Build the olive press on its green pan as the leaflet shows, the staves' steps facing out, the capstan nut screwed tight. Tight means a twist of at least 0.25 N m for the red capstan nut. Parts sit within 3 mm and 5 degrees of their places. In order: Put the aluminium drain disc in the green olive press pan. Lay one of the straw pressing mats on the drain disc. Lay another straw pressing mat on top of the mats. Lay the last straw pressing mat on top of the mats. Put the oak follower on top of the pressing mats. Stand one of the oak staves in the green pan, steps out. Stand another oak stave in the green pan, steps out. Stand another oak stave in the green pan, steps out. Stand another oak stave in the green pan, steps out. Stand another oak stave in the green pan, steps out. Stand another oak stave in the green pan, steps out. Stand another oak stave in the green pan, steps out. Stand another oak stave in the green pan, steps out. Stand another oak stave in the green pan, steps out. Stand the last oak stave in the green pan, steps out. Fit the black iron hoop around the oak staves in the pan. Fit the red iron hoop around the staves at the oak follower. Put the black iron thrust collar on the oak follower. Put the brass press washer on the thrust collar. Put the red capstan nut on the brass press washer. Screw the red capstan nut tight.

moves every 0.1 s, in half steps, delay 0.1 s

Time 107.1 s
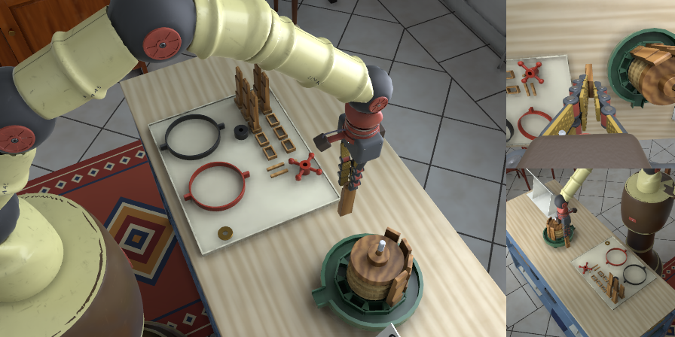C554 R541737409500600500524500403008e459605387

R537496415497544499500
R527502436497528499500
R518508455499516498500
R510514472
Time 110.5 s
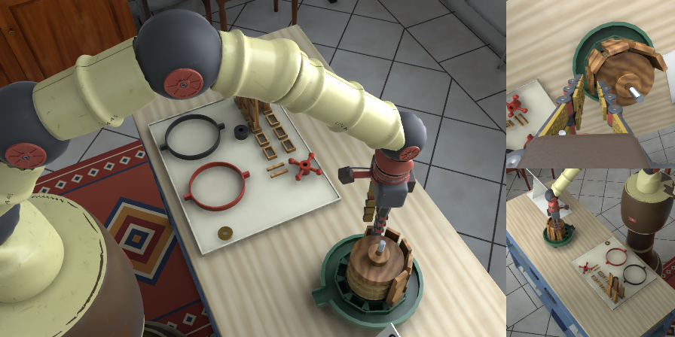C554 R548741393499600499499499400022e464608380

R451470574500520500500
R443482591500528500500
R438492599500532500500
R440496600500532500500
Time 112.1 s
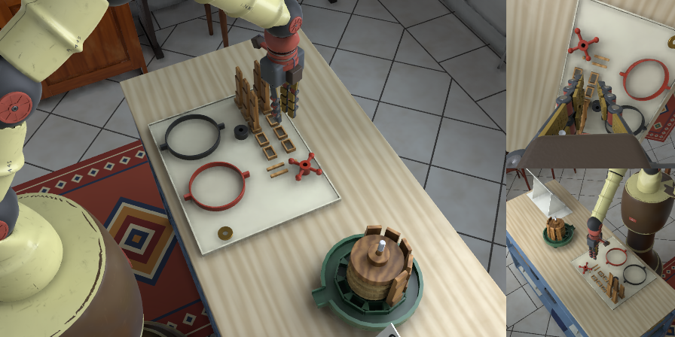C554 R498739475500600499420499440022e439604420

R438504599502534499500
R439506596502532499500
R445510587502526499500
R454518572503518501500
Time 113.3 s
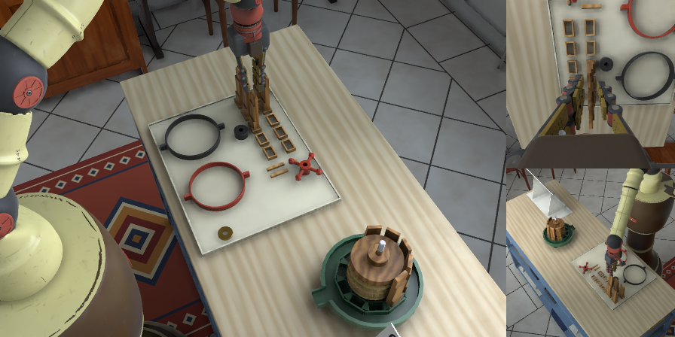C554 R484746499500600499408500460022e432613435

R501534502500502500500
R502534503502502499478
R498530501
R497518499
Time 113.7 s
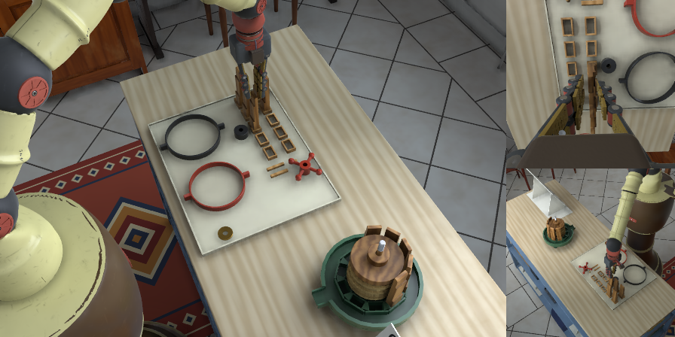C554 R485753499500600500408500461021e434617437

R497506499
hold
hold
hold
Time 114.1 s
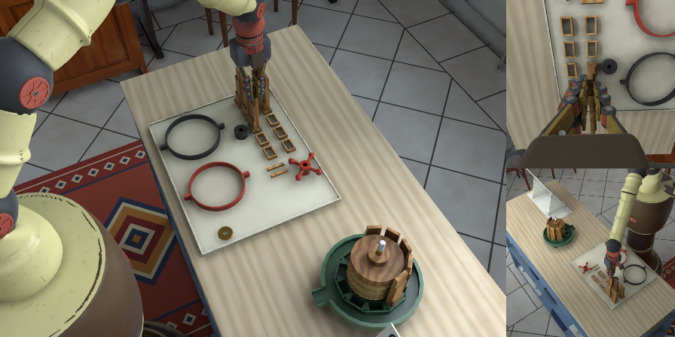C554 R485754499501600500408500461008e434617437

hold
hold
hold
R496484501
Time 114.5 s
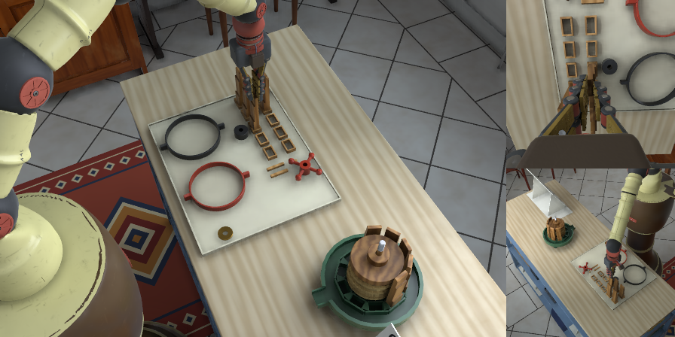C554 R485754499500600500408500461008e434618437

R497468495
R503456472500498500500
R510456443498494501500
R517464414498488501500
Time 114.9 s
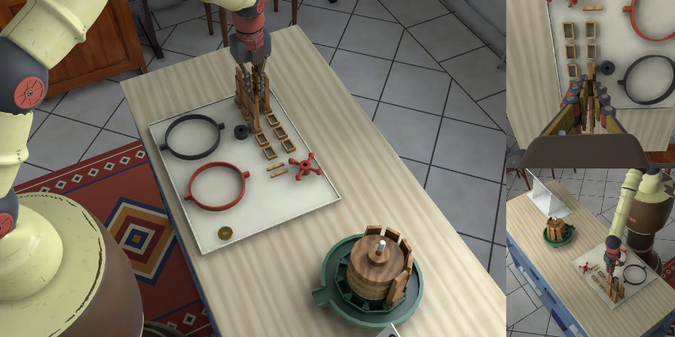C554 R486747493501600500409501459008e434611432

R522474396498482501500
R523484386498478501500
R523486386500476500500
R521490387499476498500
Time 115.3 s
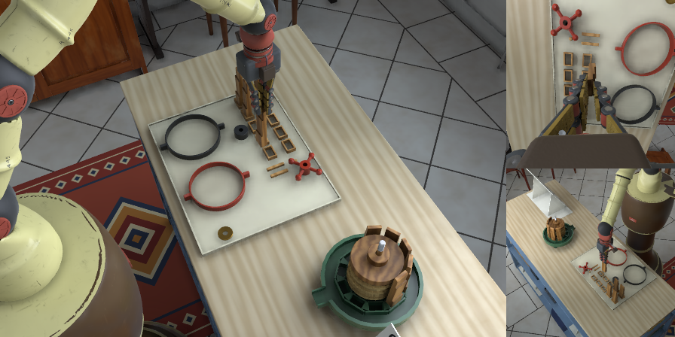C554 R492742468500600501417501444008e435602419

R521490387497476499500
R521490387497476499500
R523492386497476499500
R523492386497476499500
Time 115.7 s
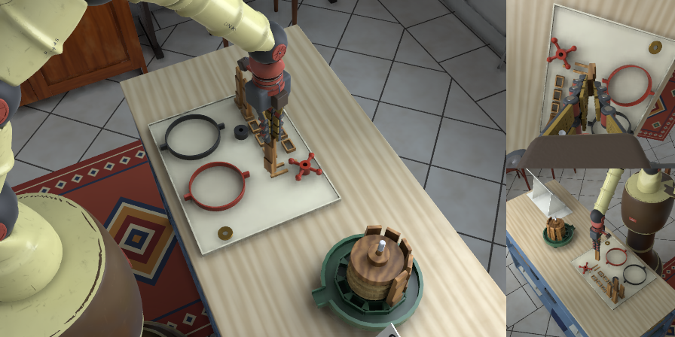C554 R497741444500600501428501431008e437595406

R523492386498476501500
R524490388498476501500
R523490386497476499500
R523490386497476499500
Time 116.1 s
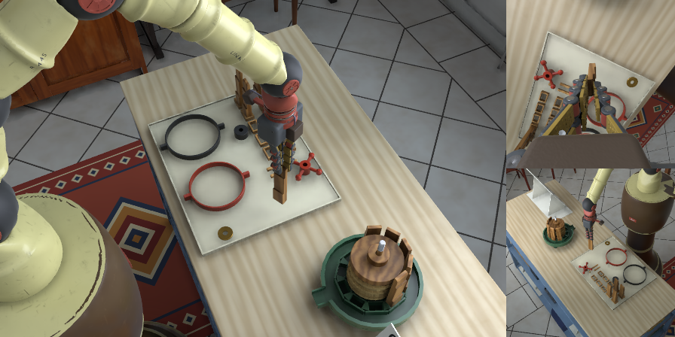C554 R502739420500600500441500419008e439592394

R523492386499478498500
R523492386499478498500
R523492386497476499500
R523490386497476499500
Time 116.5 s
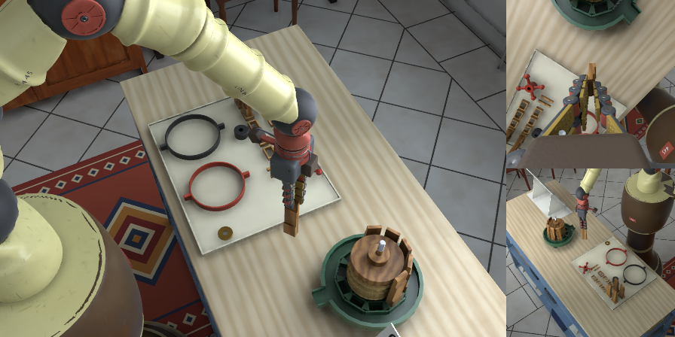C554 R507738396500600501456501410008e441589381

R526490387497476499500
R528490387497476499500
R532490390497476499500
R538490391499476498500
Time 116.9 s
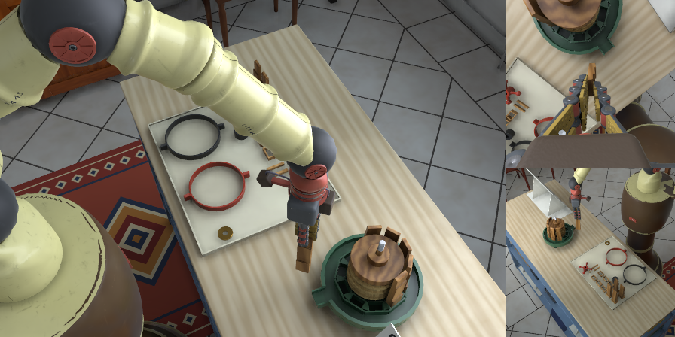C554 R514737373500600501472501404008e443589370

R544490393499476498500
R555492403498476501500
R567492420497478499500
R579494457497480499500
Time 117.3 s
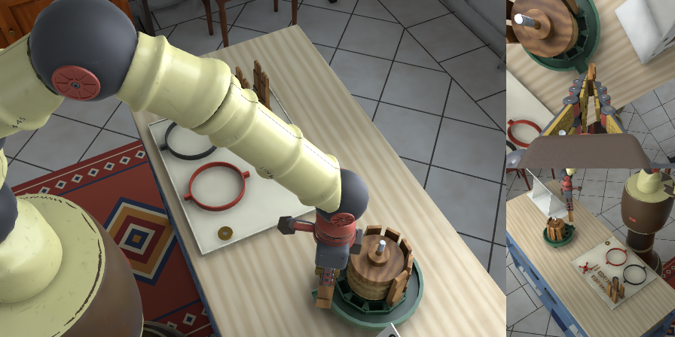C554 R524735356499600501486501401008e449593360

R584496492499482498500
R584498521499484498500
R574502532499486498500
R559506531499490498500
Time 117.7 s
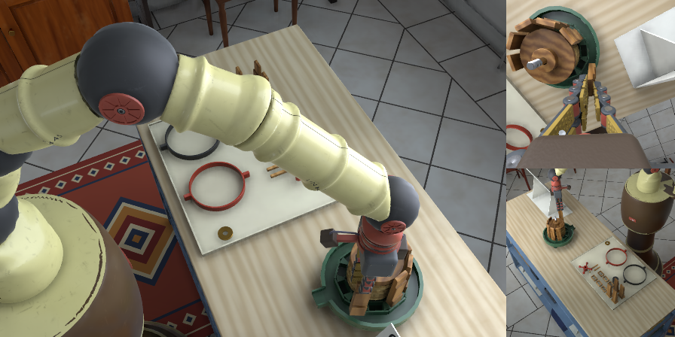C554 R541736357499600500498500400008e458601361

R542512523
R522516512501498497500
R509518506
R499512503
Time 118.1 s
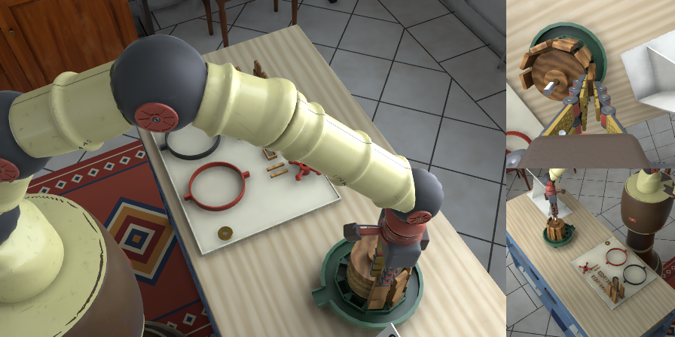C554 R548739360499600500501500400008e463606362

hold
hold
hold
R499502503
R502508503
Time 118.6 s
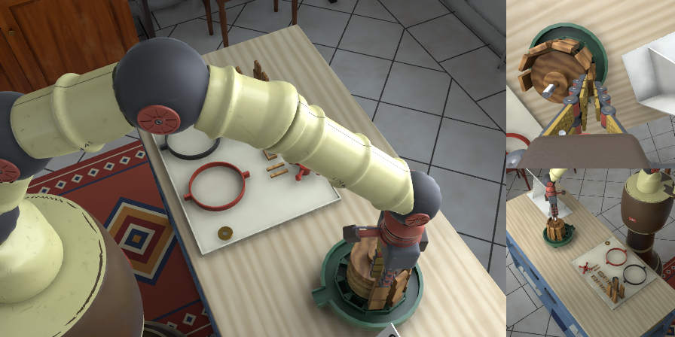C554 R548740360500600500501500400008e464607363

R499514503
R498518501499500498514
R497520502
R496518501
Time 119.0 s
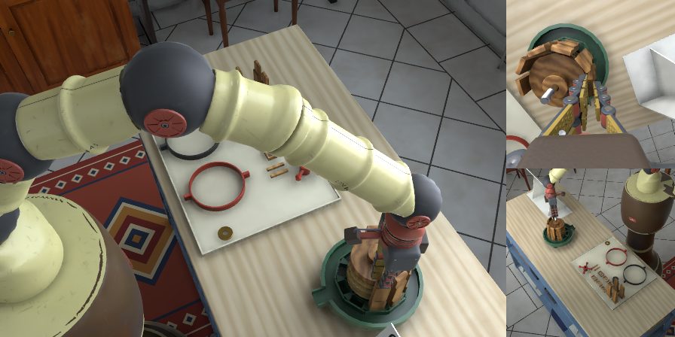C554 R549744361500600500501500400008e465610363

R497510499
hold
hold
hold
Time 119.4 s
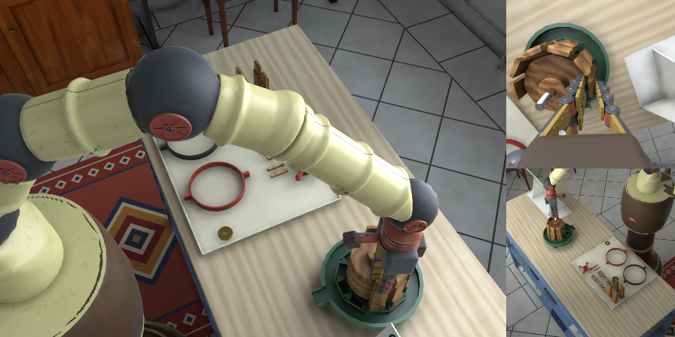C554 R549746361500600500501500400022e466610363

hold
hold
R497476502
R495454503
R484432508500496500500
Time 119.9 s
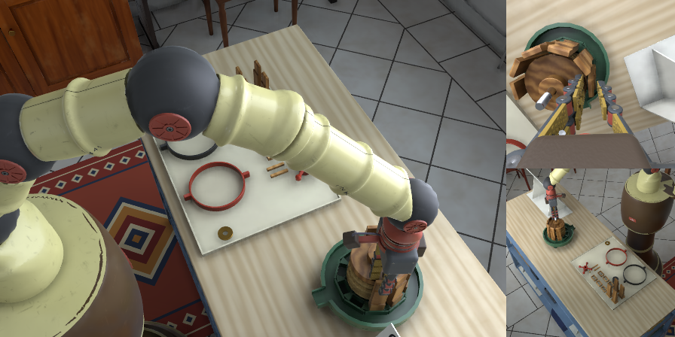C554 R549744361500600500501500400022e464608363

R465428516500488500500
R441438534500478500500
R421460550500470500500
R412486566499464503500
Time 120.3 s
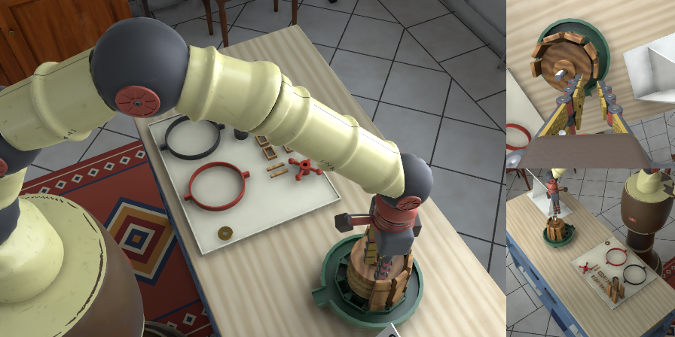C554 R538730367501600500515500401022e454596366

R417500577499460503500
R428508591501460502500
R441506599500460500500
R448506607501460502500
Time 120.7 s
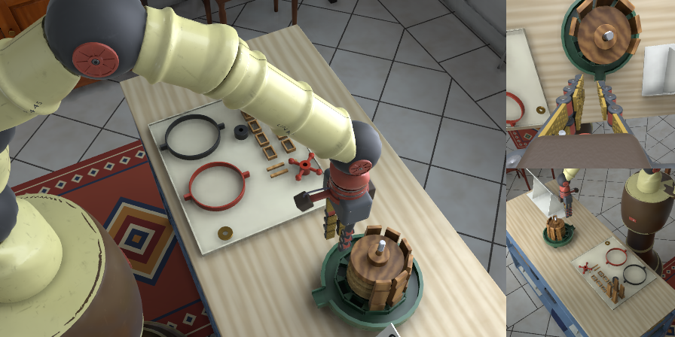C554 R525731382501600500538499408022e446591375

R455506609501458502500
R459506611501458502500
R463506614501460502500
R467506613501460502500
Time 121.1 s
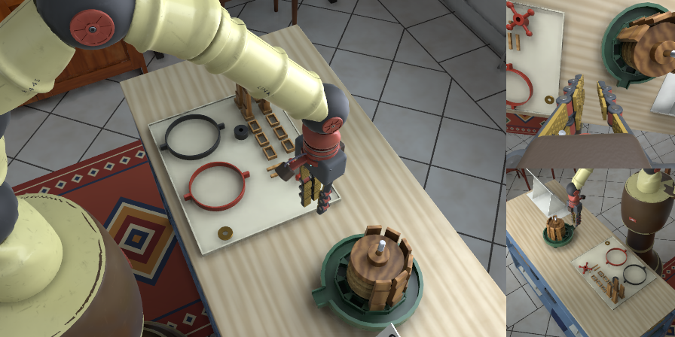C554 R515733408500600499567499425022e442591386

R470506614503460501500
R473506614503460501500
R473506614502460499500
R471506615500460500500
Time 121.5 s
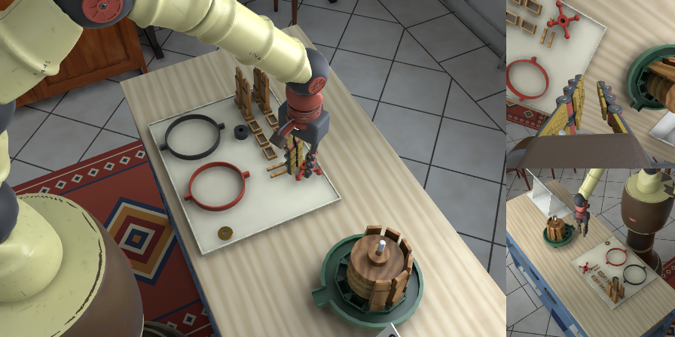C554 R511734429500600499583499445022e441594398

R474504616503460501500
R473506614503460501500
R474506613503460501500
R473506614502460499500
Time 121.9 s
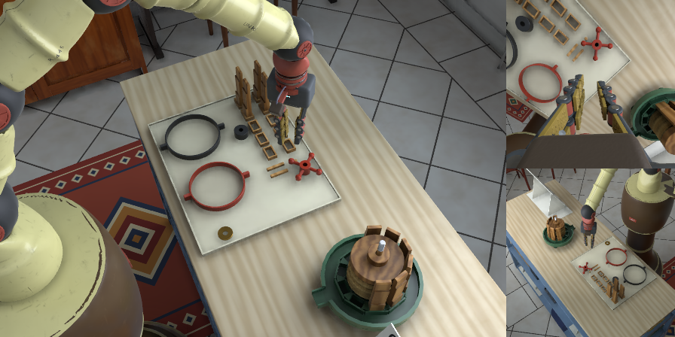C554 R505736452500600499596500471022e440599410

R474506616502460499500
R474506616502460499500
R474506616503460501500
R472506613501460502500
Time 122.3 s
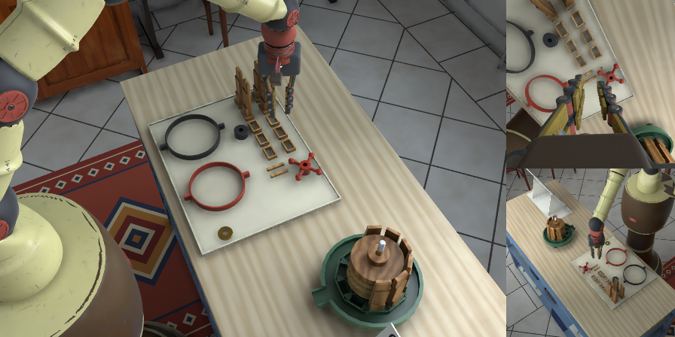C554 R501738476501600499600499499022e438606423

R474506613503460501500
R473508614502460499500
R474508613502462499500
R474514602502470499500
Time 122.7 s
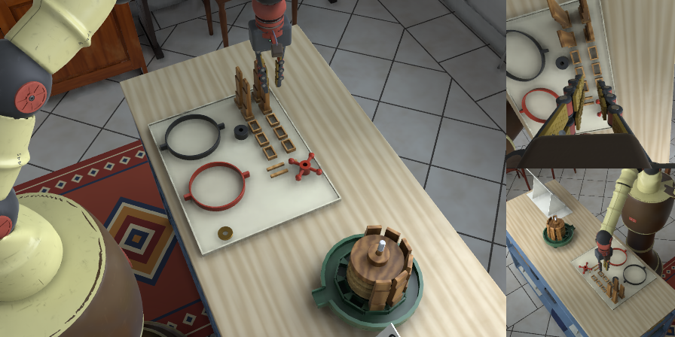C554 R496739500500600499596500528022e437617436

R479520584503480501500
R487524552
R495522525502498499500
R497514507502500499500
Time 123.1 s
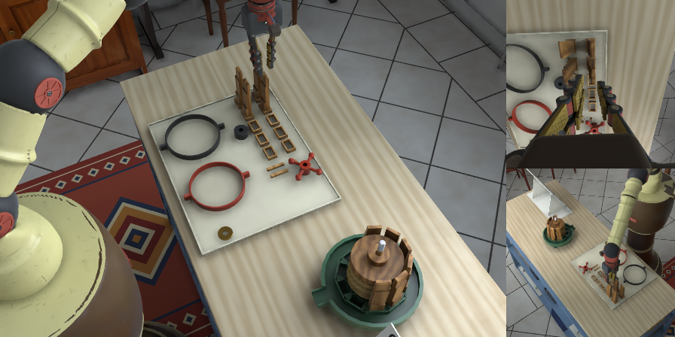C554 R492744515500600499592500540022e436626443

hold
hold
hold
hold
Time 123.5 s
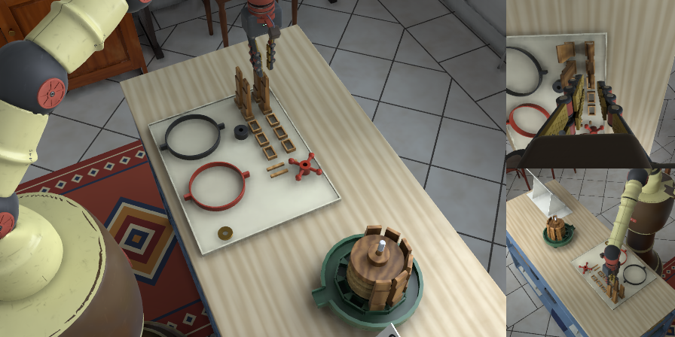C554 R492745515500600500592500540022e436626443

hold
R500500500
R500502500
hold
Re506490501
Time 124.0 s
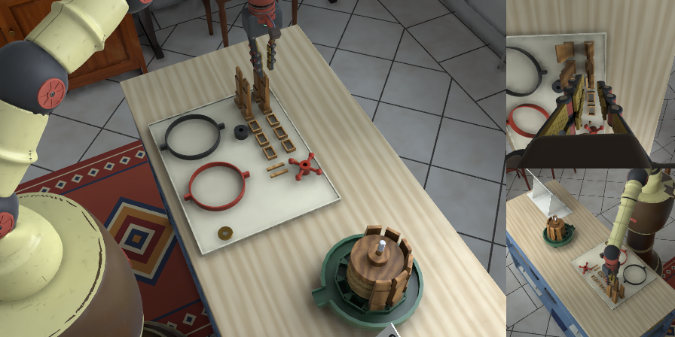C554 R493746515500600500592500540022e436627443

hold
hold
R496510501
R497522499
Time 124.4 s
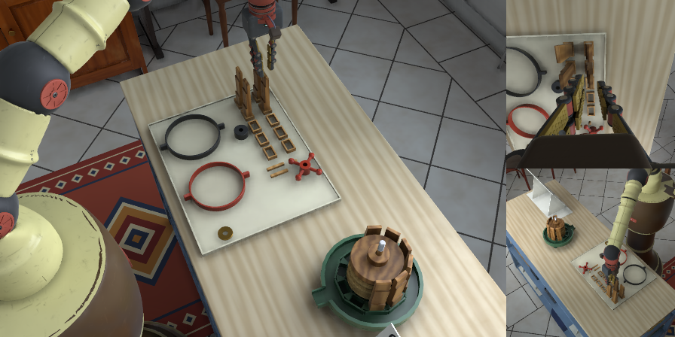C554 R493746516500600500592500540022e437626443

R497534499500502500500
R498534501500502500478
R498528501
R498518501
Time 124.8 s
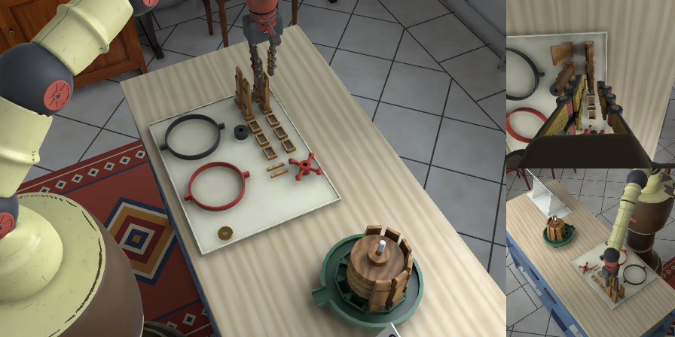C554 R493753515500600499592500539022e438631445

R498508501
hold
hold
hold
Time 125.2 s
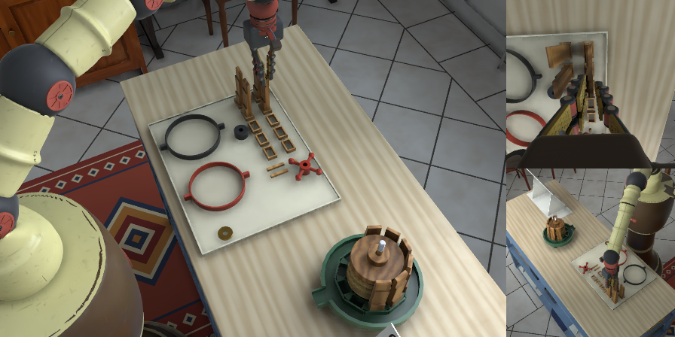C554 R493754516500600500592500539009e438631445

hold
hold
hold
hold
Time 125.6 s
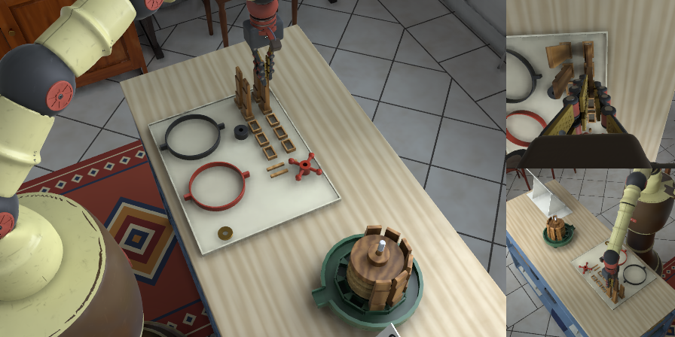C554 R493754516500600500592500539008e438631445

R496496501
hold
hold
hold
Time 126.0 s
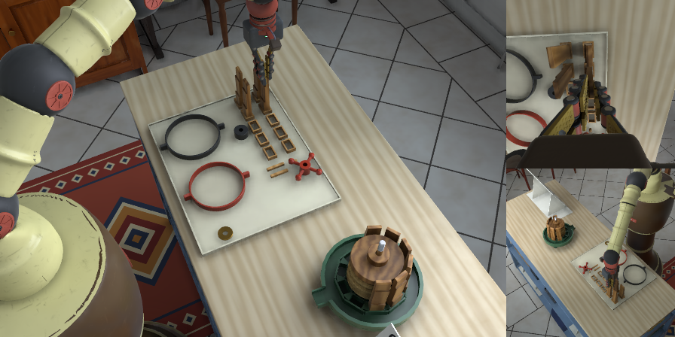C554 R493754516500600500592500539008e438631445

hold
R497482499
R499466496
R507454474500504500500
R517458443500512500500
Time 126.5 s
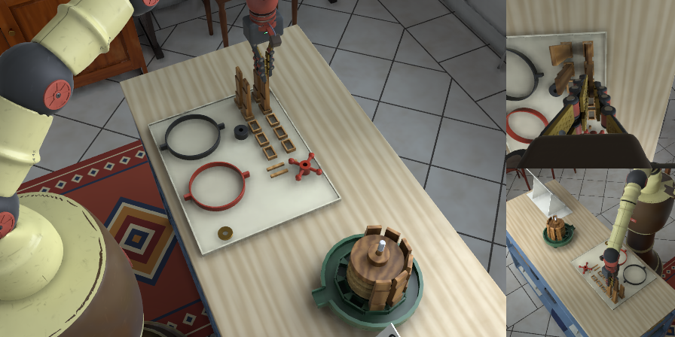C554 R493749514500600500592500538008e437627443

R531464410500524500500
R539472385498534501500
R544480375498540501500
R544484375497542499500
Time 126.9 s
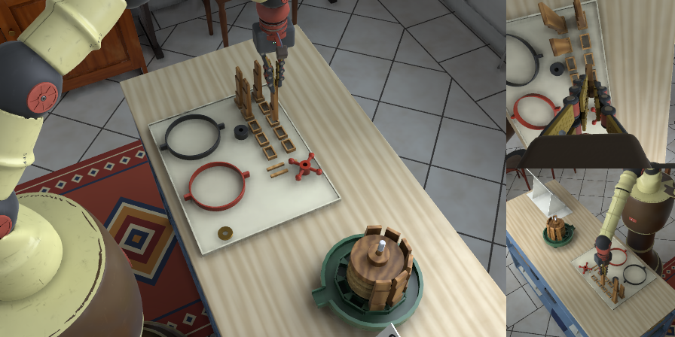C554 R502743492500600501599500517008e441614430

R543488373497542499500
R543490373497542499500
R544488372498542501500
R544488372498542501500
